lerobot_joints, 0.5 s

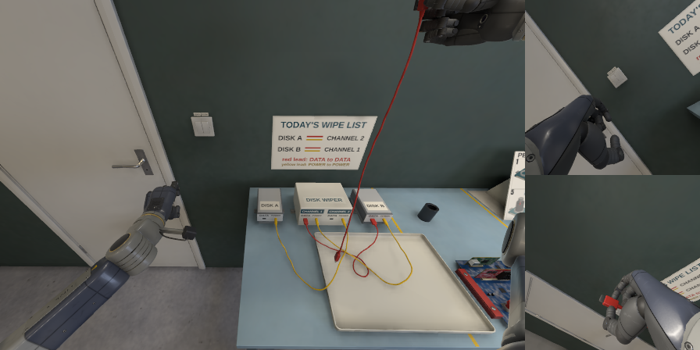R joints 47 92 -17 68 96 -74 70, 551 -255 714, 18 98 1, 98 -18 -1, 5, tips 18 33 106, 18 60 108, 7 45 62, -10 44 56, -22 42 51. L joints 78 53 -96 116 -10 -47 63, 562 269 242, 67 6 -74, -74 -6 -67, 15, tips 17 -25 106, 17 -69 107, 6 -43 75, -10 -40 66, -21 -39 60. Torso joints 660. Base. Head 0 37. Camera 121 2 685, 79 0 -61, 0 -100 0
{"right_j1.pos": 47.0, "right_j2.pos": 91.9, "right_j3.pos": -16.7, "right_j4.pos": 67.9, "right_j5.pos": 96.5, "right_j6.pos": -73.9, "right_j7.pos": 69.6, "right_grip.pos": 5, "right_thumb_x.pos": 17.8, "right_thumb_y.pos": 32.5, "right_thumb_z.pos": 106.0, "right_index_x.pos": 17.9, "right_index_y.pos": 60.3, "right_index_z.pos": 108.4, "right_middle_x.pos": 6.5, "right_middle_y.pos": 45.0, "right_middle_z.pos": 62.4, "right_ring_x.pos": -10.1, "right_ring_y.pos": 43.6, "right_ring_z.pos": 55.6, "right_little_x.pos": -21.9, "right_little_y.pos": 41.6, "right_little_z.pos": 51.0, "left_j1.pos": 78.0, "left_j2.pos": 53.0, "left_j3.pos": -95.8, "left_j4.pos": 116.1, "left_j5.pos": -9.5, "left_j6.pos": -46.7, "left_j7.pos": 63.1, "left_grip.pos": 16, "left_thumb_x.pos": 17.2, "left_thumb_y.pos": -25.4, "left_thumb_z.pos": 105.9, "left_index_x.pos": 17.2, "left_index_y.pos": -68.5, "left_index_z.pos": 107.5, "left_middle_x.pos": 5.9, "left_middle_y.pos": -43.2, "left_middle_z.pos": 74.5, "left_ring_x.pos": -9.9, "left_ring_y.pos": -40.2, "left_ring_z.pos": 66.0, "left_little_x.pos": -21.3, "left_little_y.pos": -38.8, "left_little_z.pos": 59.9, "t1.pos": 660.2, "forward.pos": 0.0, "left.pos": 0.0, "turn_left.pos": 0.0, "pan.pos": 0.1, "tilt.pos": 37.3}

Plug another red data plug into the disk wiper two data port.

{"right_j1.pos": 47.0, "right_j2.pos": 91.9, "right_j3.pos": -16.7, "right_j4.pos": 67.7, "right_j5.pos": 96.5, "right_j6.pos": -74.0, "right_j7.pos": 69.4, "right_grip.pos": 0, "right_thumb_x.pos": 17.3, "right_thumb_y.pos": 36.3, "right_thumb_z.pos": 103.3, "right_index_x.pos": 19.0, "right_index_y.pos": 52.7, "right_index_z.pos": 104.4, "right_middle_x.pos": 6.5, "right_middle_y.pos": 45.0, "right_middle_z.pos": 62.3, "right_ring_x.pos": -10.4, "right_ring_y.pos": 43.2, "right_ring_z.pos": 56.1, "right_little_x.pos": -21.2, "right_little_y.pos": 40.8, "right_little_z.pos": 51.8, "left_j1.pos": 77.8, "left_j2.pos": 53.0, "left_j3.pos": -95.7, "left_j4.pos": 116.1, "left_j5.pos": -9.6, "left_j6.pos": -47.0, "left_j7.pos": 63.1, "left_grip.pos": 16, "left_thumb_x.pos": 17.2, "left_thumb_y.pos": -25.4, "left_thumb_z.pos": 105.9, "left_index_x.pos": 17.1, "left_index_y.pos": -68.6, "left_index_z.pos": 107.5, "left_middle_x.pos": 5.9, "left_middle_y.pos": -43.3, "left_middle_z.pos": 74.7, "left_ring_x.pos": -9.8, "left_ring_y.pos": -40.3, "left_ring_z.pos": 66.6, "left_little_x.pos": -20.5, "left_little_y.pos": -38.8, "left_little_z.pos": 59.9, "t1.pos": 660.2, "forward.pos": 0.5, "left.pos": 92.5, "turn_left.pos": 0.0, "pan.pos": 0.1, "tilt.pos": 37.3}
